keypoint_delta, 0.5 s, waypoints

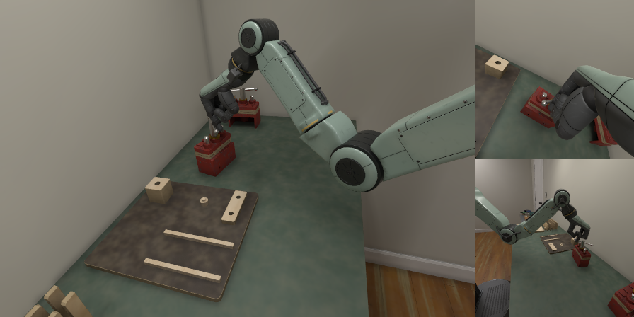R -78 327 685, 0 100 0, -85 -1 53, 0, tips 27 53 96, 23 59 149, 8 52 90, -13 48 80. Base. Camera 1302, -5 54 84, 100 9 0

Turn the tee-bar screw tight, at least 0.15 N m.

R437503530505499496497499501t500500501i499504501m500500500r500500500 B500500500
